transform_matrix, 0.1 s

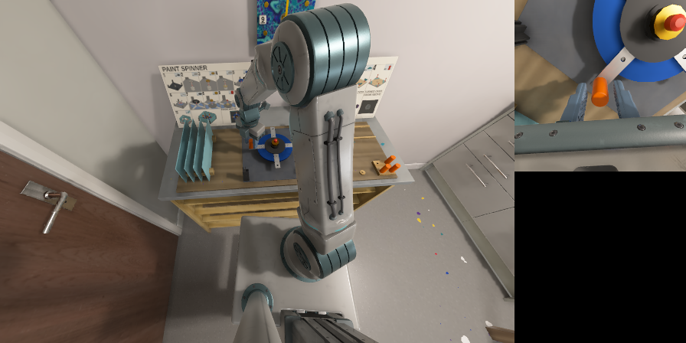R 474 203 89, 1 -1 -100, -59 -81 0, 35. Base. Camera -9 154 660, 51 3 -86, 5 -100 0
matrix: 0.805 -0.593 0.015 0.474 -0.593 -0.805 -0.013 0.203 0.019 0.002 -1.000 0.089; gripper: 0.035
base: 0.000 0.000 0.000

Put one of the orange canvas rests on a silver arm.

matrix: 0.805 -0.593 0.015 0.474 -0.593 -0.805 -0.012 0.203 0.019 0.001 -1.000 0.090
